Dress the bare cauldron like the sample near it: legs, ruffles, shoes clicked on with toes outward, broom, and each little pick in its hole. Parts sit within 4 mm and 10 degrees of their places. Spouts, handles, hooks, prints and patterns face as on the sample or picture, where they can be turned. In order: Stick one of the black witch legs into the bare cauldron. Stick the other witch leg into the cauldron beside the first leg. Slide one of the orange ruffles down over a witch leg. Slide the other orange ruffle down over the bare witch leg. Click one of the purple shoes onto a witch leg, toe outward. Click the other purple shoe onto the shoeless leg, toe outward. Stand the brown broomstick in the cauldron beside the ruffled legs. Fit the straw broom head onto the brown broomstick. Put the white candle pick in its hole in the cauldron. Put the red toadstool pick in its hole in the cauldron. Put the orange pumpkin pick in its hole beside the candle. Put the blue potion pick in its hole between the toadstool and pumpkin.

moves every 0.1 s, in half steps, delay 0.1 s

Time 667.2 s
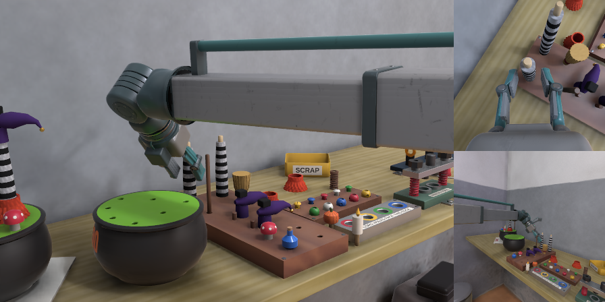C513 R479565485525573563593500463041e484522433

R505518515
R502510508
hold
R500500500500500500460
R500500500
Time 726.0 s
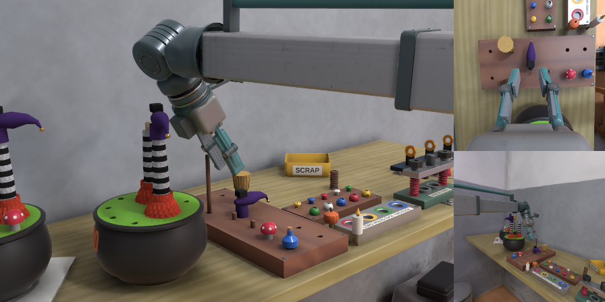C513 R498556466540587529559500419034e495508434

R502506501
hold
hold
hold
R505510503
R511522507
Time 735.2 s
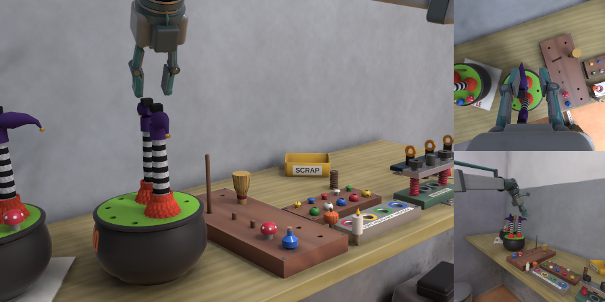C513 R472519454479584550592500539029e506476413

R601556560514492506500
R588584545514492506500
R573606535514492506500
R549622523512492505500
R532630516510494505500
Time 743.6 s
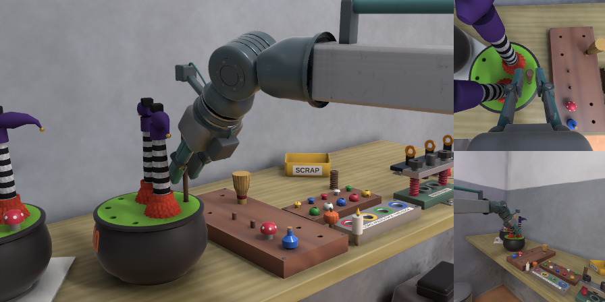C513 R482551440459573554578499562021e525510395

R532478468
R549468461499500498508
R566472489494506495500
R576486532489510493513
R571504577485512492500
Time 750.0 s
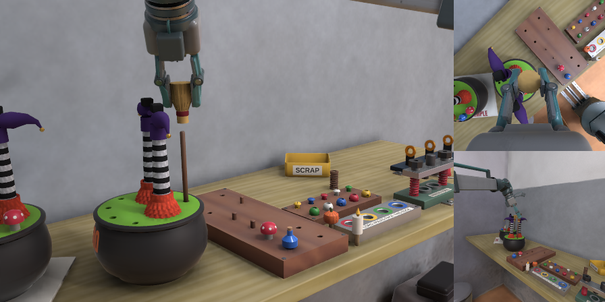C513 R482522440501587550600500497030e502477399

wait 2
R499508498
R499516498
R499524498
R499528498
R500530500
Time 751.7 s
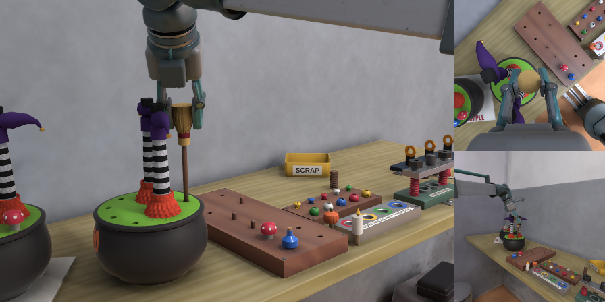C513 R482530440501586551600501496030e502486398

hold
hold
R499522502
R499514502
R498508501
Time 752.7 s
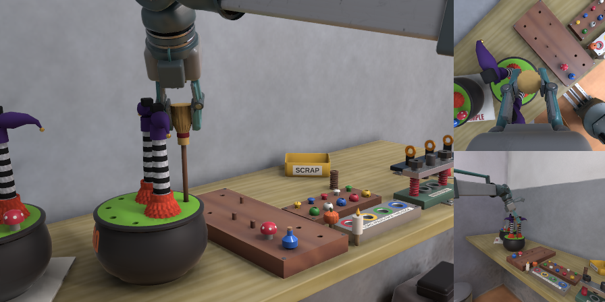C513 R482530440501587550600500497030e502485398

hold
hold
hold
hold
hold
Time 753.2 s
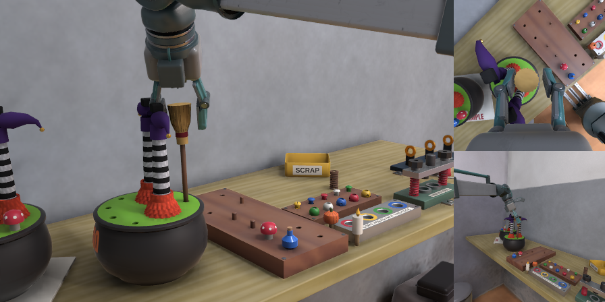C513 R482531440501587550600500497046e502485399

hold
hold
hold
hold
R500502500500500500490
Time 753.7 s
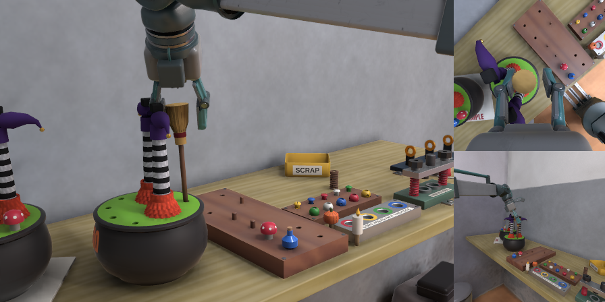C513 R482531440501587550600500497046e502485399

hold
hold
R500500500
hold
hold
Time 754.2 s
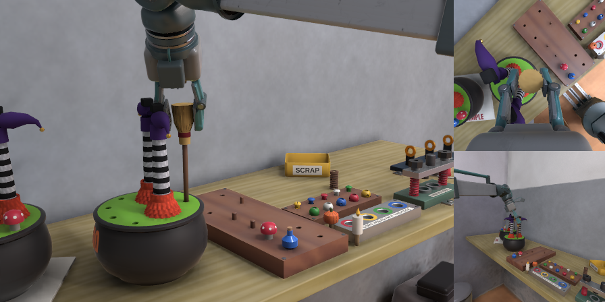C513 R482531440501587550600500497036e502485399

hold
hold
hold
R500500500500500500510
hold
hold
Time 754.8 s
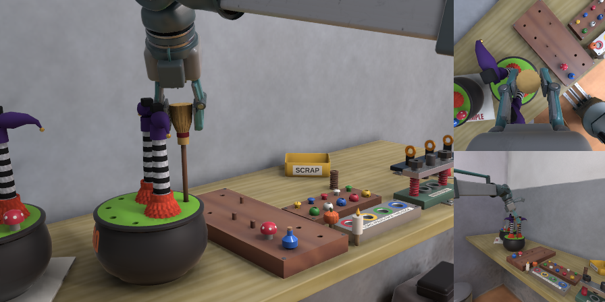C513 R482531440501587550600500497036e502485399

hold
hold
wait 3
R499490498
R500474494
R499448490
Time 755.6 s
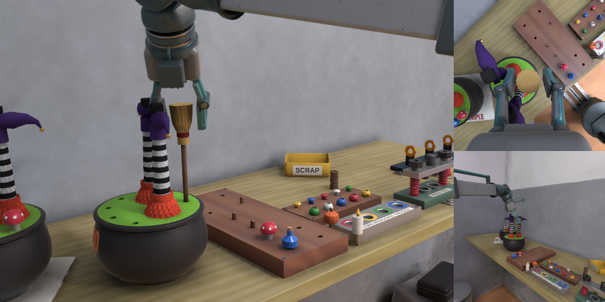C513 R482530440501587550600500497046e502484398

R502426491502498499500
R512406511504496499500
R527402534506494500497
R559430545508492500500
R588470543511490501500
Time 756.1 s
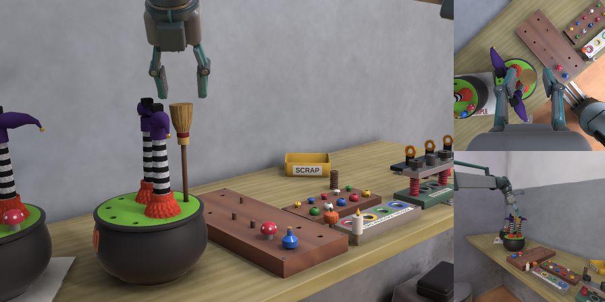C513 R484515442500586551600500499044e505470400

R606520527510490499500
R610554513510492499500
R609576501508494500500
R607586495506494500496
R606590492506494500500
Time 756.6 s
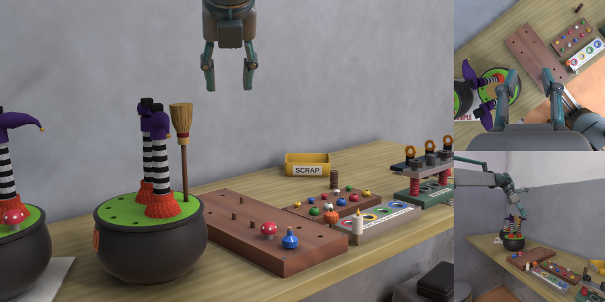C513 R504520446497582557600500505043e527480399

R606592492506494500495
R603594490506494500500
R603592490506494500500
R605592490506494500500
R605590490506494500497
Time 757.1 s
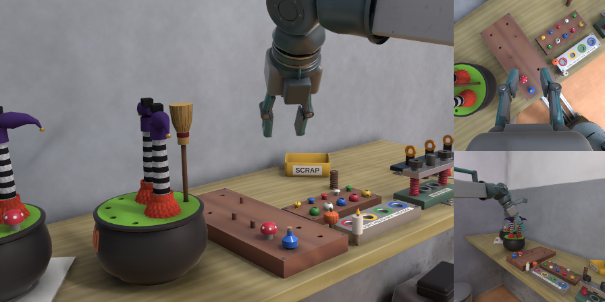C513 R524538445495580560600500509038e548498394

R605592490506494500500
R603590490506494500500
R598586492506494500500
R589578492504494501500
R569562494
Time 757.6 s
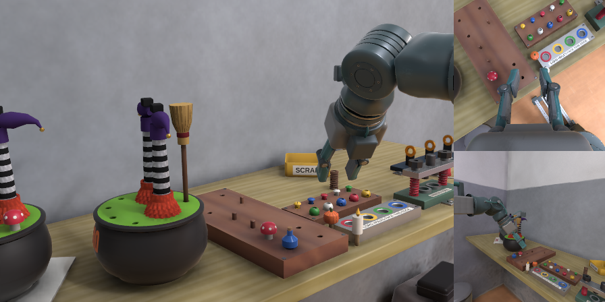C513 R544556443492577563599500513035e569514389

R549542496502498501500
R528524496
hold
hold
hold
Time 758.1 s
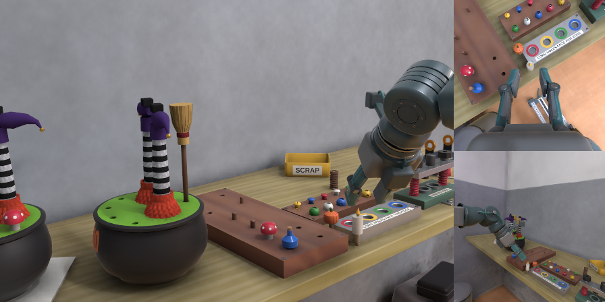C513 R552563442490576564599500515035e575519388

hold
R500508506
R498516513
R497532526
R494542535
R495548539
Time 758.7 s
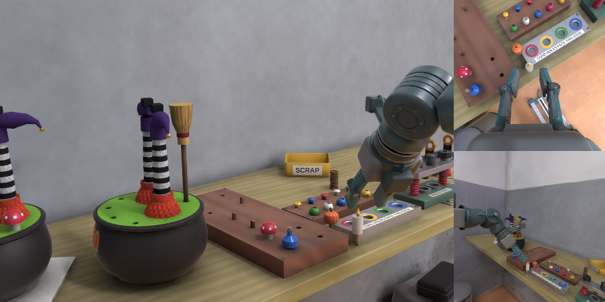C513 R552566445490576564599500515035e575522391

R494546537
R496538530
R496526522
R498516513
hold
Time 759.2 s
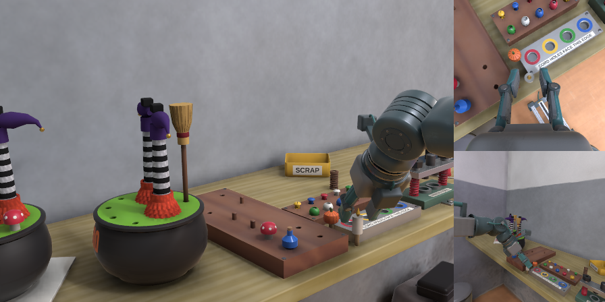C513 R551574451490576564599500515035e573528396

hold
R501500502500500500465
hold
hold
R500500500
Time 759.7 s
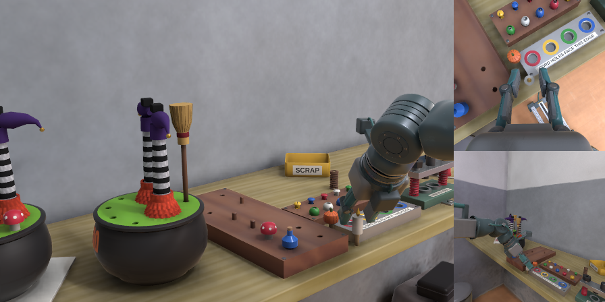C513 R551574451490576564599500515023e573529397

hold
hold
hold
hold
R500488500
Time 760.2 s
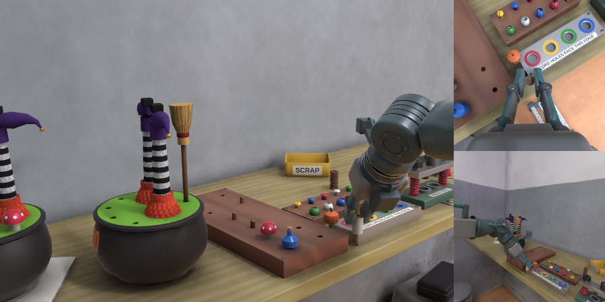C513 R551574451490576564599500515016e573529397

R500472500
R500450500
R500430500
R496404499
R489382499
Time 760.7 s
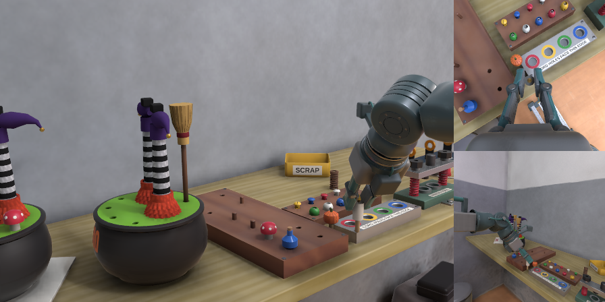C513 R551565451490576564599500515016e573520397

R474368497
R457364496
R435370492
R416380491
R397394489
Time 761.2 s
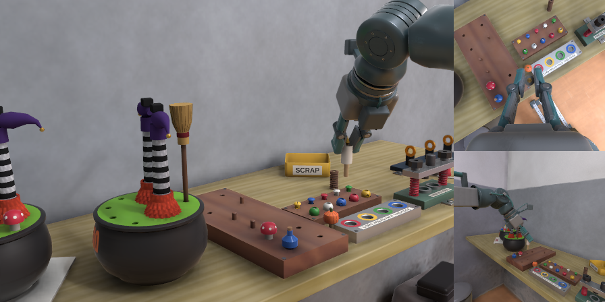C513 R542539450490576564599500515015e565499396

R384408488
R373420486
R368426485
R366430485
R366432485
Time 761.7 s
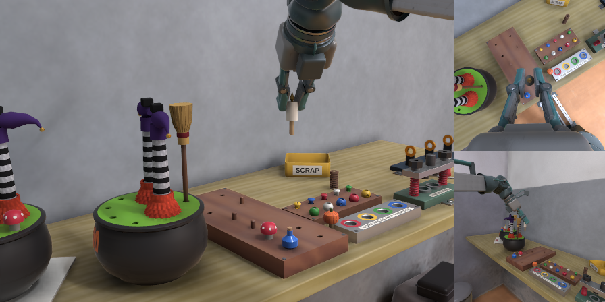C513 R518523448491576564599500514015e542484395

R364434486
R364432486
R364432484
R364434484
R364434484
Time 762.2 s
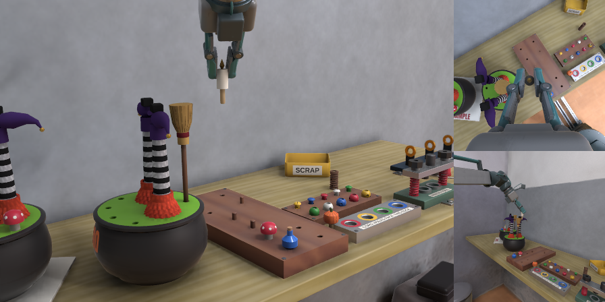C513 R492510444491576564599500514015e517472394

R364436484
R361450487
R361474487
R375520493
R396568500
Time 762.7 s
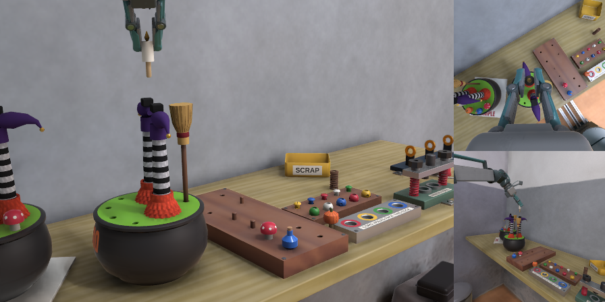C513 R465502442491576564599500514015e491464393

R431610506
R459632510500498500500
R483644511
R493648512
R498644513
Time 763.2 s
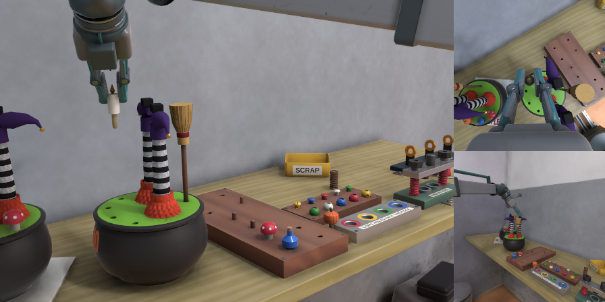C513 R456526443490576564599500515015e483486395

R497634511
R498606509
R500576506
R501542504
hold
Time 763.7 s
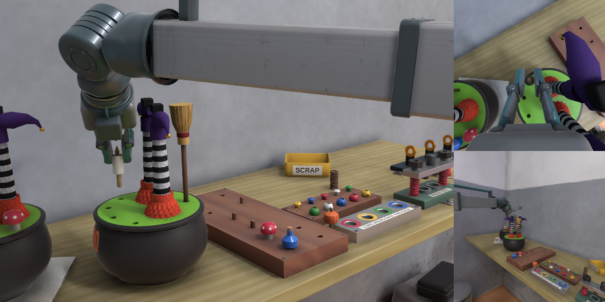C513 R455546445490576564599500515015e483504396

hold
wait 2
R500506500
R501514498
R501520498
R499522498
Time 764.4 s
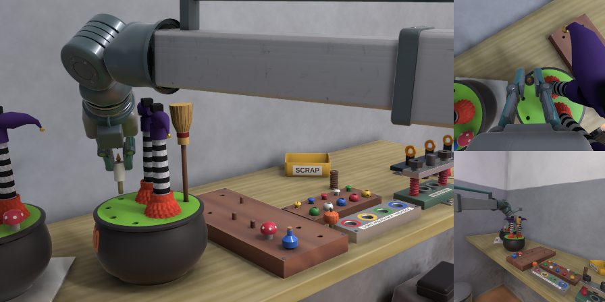C513 R455548445490576564599500515015e483506396

R500526500
R500530500
R500532500
R500528500
R500520500
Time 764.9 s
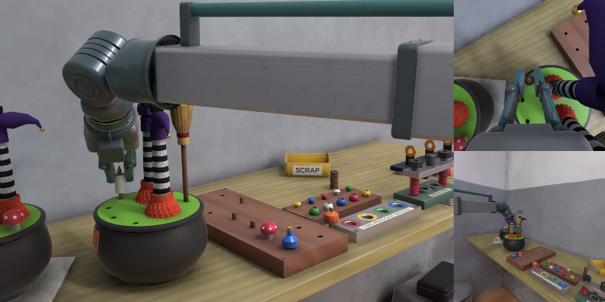C513 R455553445490576564599500515015e483511396

hold
hold
hold
R500502500499500498510
hold
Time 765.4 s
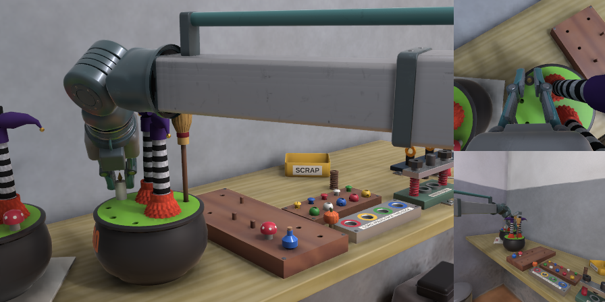C513 R455555445490576564599500515015e483512396

hold
hold
hold
hold
hold
R501488496
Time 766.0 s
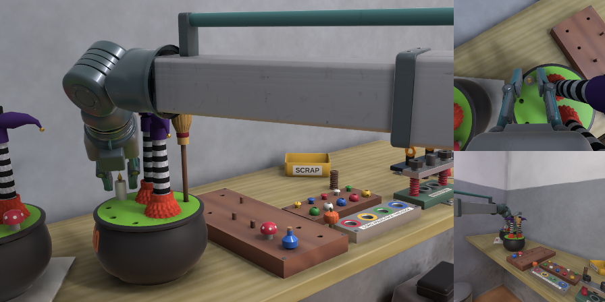C513 R455555445491576564599499515026e483512396

R502472491
R504442480
R505414469
R506390458
R507374452
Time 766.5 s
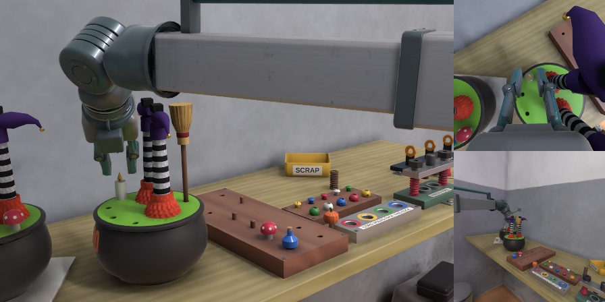C513 R456544441491576564599499515026e483502393

R507366452
R509362452
R519364453
R536372454500500500503
R568398463500496500500
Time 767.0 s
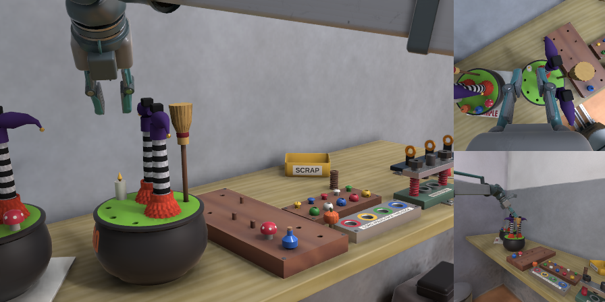C513 R459517431491576564599499515026e486478384

R598432477501490502506
R621478493501486502500
R629516508501484502500
R632544517500484500500
R630558524500486500505
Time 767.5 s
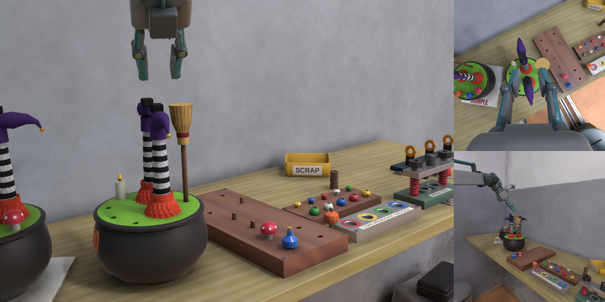C513 R478511429485576563597500522032e505472382

R628566525500486500500
R626572523500486500503
R619580523502486499500
R611590521502486499500
R597606519500484500500
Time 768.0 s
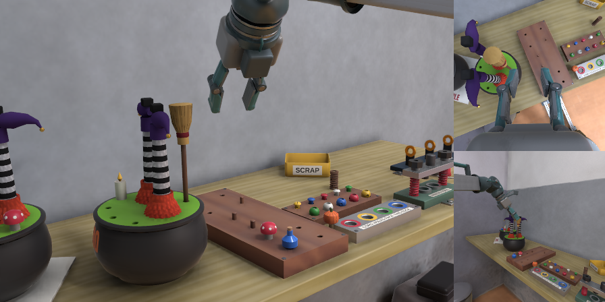C513 R503525434479576562595500532039e532484385

R582618515500484500500
R562630511501484502500
R542636508501484502500
R524634503500486500500
R513626502500488500500
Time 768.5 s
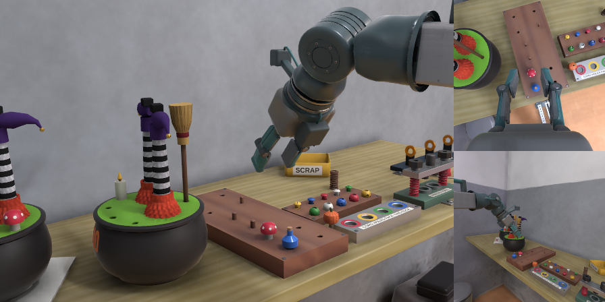C513 R517551437472575559590500543039e552509388

R504600499500490500500
R502572499
R502540499500496500500
R502520499
hold
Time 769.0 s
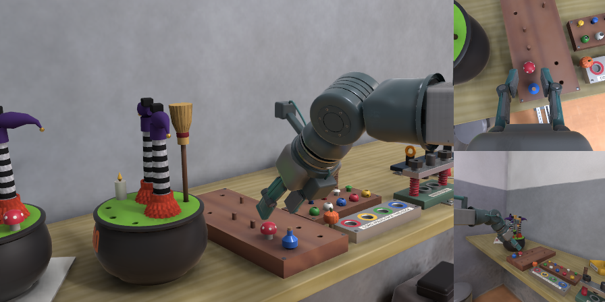C513 R518565437469575558588500547039e554521388

R500502500
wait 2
R494510508
R491520517
R483536528
R479546535
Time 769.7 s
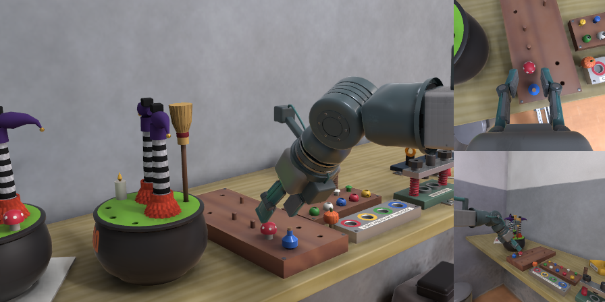C513 R517568439469575558588500547039e553524390

R481546535
R486536529
R491522517
hold
hold
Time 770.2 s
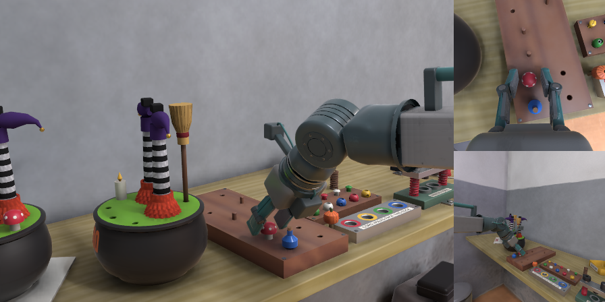C513 R514575444469575558588500547039e550529395

R500502500500500500461
hold
R500500500
hold
hold
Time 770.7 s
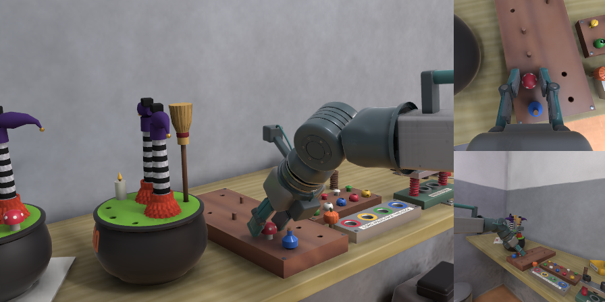C513 R513575444469575558588500547026e550530395

hold
hold
hold
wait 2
R500488500
R500476500
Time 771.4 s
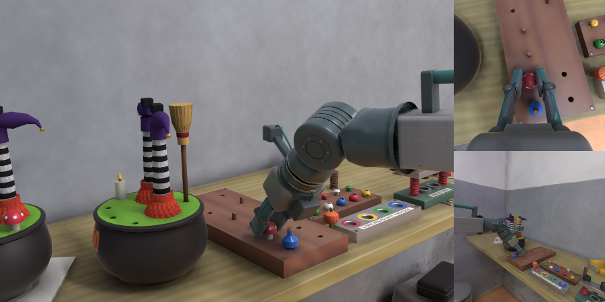C513 R513575444469575558588500547024e550530395

R499456498
R501438496
R498418486
R492402473
R480400460500506500500
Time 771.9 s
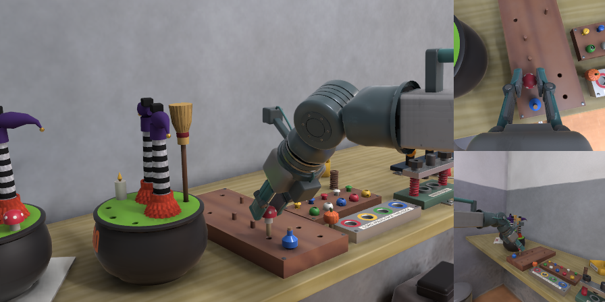C513 R513565443469575558588500547024e550519394

R464408450500514500500
R445424441500528500500
R429440436500538500500
R413456430500544500500
R401468425500546500500
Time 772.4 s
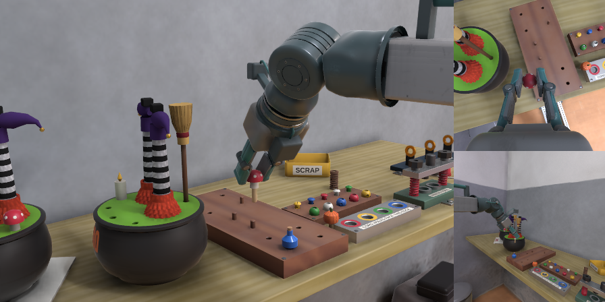C513 R505549433478576561594500534024e535506382

R394478423502546499500
R389486420502546499500
R389490420500546500500
R389492422500546500500
R394494429500548500500
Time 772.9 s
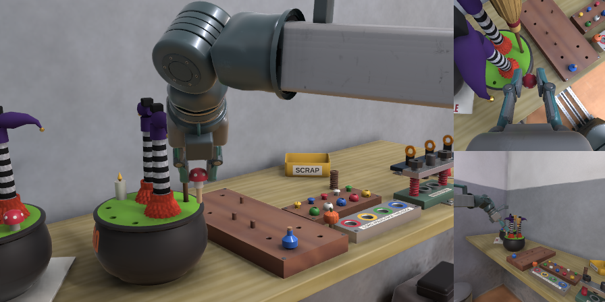C513 R484545417498575566600500503024e505503368

R401498442500548500500
R416502462500546500500
R433508486500542500500
R457518523500530500500
R478526552500518500500
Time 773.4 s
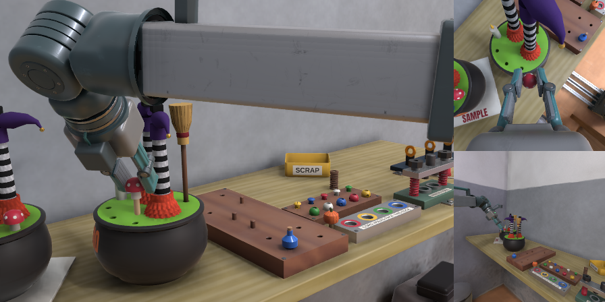C513 R467545409518575563596500473024e478504365

R495526562
R505520553
R505510532
hold
hold
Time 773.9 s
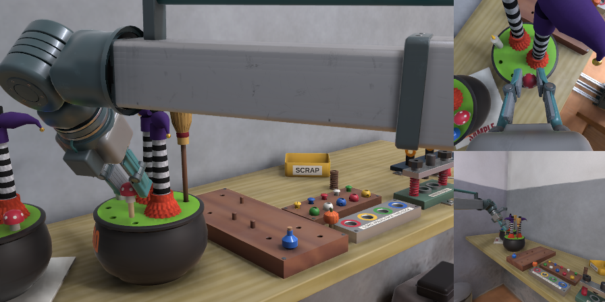C513 R466549418521575562595500468024e477507373

hold
hold
R502508501
R502514501
R502522501
R502524501
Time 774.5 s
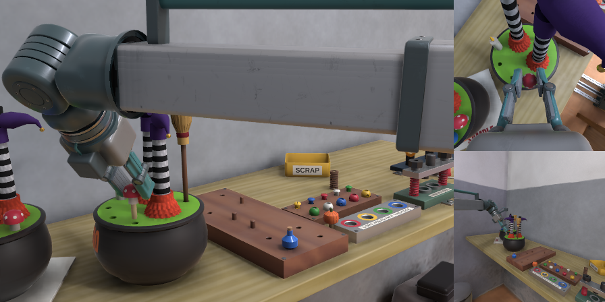C513 R466550419521575562595500468024e477508374

R500528500
R500530500
R500530500
R500528500
hold
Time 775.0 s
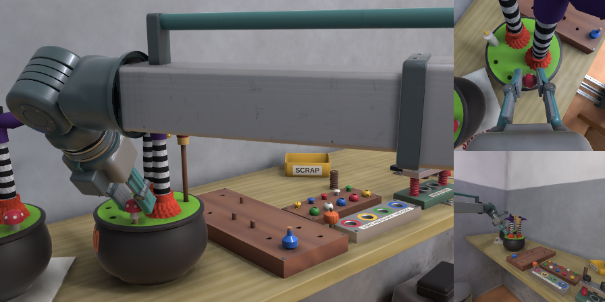C513 R466556419521575562595500468024e477513374

R500512500
hold
hold
R500504500500500500510
R500504500500500500509
hold
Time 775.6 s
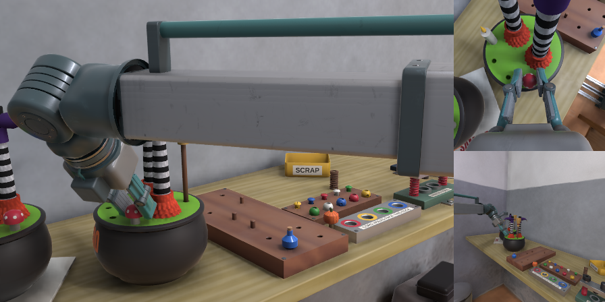C513 R466557419521575563595500468025e477514374

hold
hold
R500498500
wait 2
R497494490
R493484477
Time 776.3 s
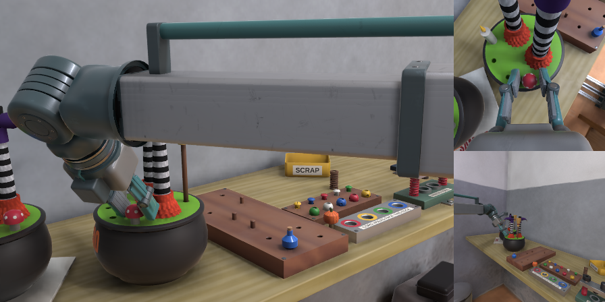C513 R466557419521575562595500468033e477514373

R494466452500498500500
R502454435500496500500
R538456447498494501500
R576470475498492501503
R609494516
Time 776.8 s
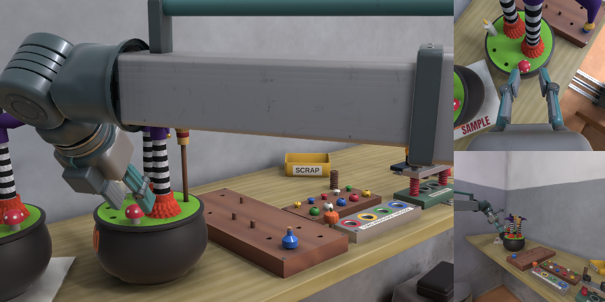C513 R470550410519576563595500470034e482508365

R622514545500494500500
R623526562500494500500
R623532570
R622532572499494498500
R622532572
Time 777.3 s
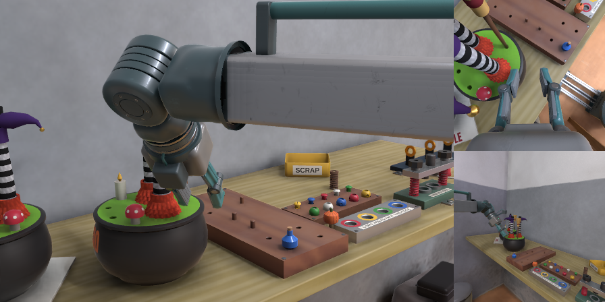C513 R493554421517576563597500474036e506512374

R622532572500496500500
R622534572500496500503
R622534572500496500500
R622534572500496500500
R620532575500496500500
